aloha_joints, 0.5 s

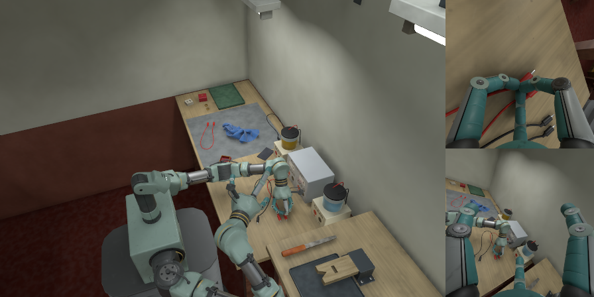R joints 90 42 -23 135 -126 87 -69, 395 -87 485, 61 79 -7, 79 -61 -1, 142, tips 0 -82 147, 71 41 147, -71 41 147. L joints 66 19 -50 63 -132 112 -99, 601 72 7, -8 -53 -85, -11 -84 53, 2, tips 0 7 129, 9 -3 132, -9 -4 132. Torso joints 252. Base. Camera 149 -752 1285, 16 73 -67, 96 -28 -8
[1.156, 0.338, -0.871, 1.105, -2.311, 1.952, -1.729, 0.02, 0.000, 0.007, 0.129, 0.009, -0.003, 0.132, -0.009, -0.004, 0.132, 1.562, 0.738, -0.395, 2.365, -2.200, 1.525, -1.213, 1.00, 0.000, -0.082, 0.147, 0.071, 0.041, 0.147, -0.071, 0.041, 0.147, 0.252, 0.000, 0.000, 0.000]

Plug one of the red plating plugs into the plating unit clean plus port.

[1.173, 0.341, -0.874, 1.113, -2.306, 1.960, -1.732, 0.00, 0.000, 0.005, 0.129, -0.001, 0.000, 0.126, 0.000, 0.000, 0.125, 1.563, 0.738, -0.395, 2.365, -2.200, 1.525, -1.212, 1.00, 0.000, -0.082, 0.147, 0.071, 0.041, 0.147, -0.071, 0.041, 0.147, 0.252, 0.000, 0.000, 0.000]
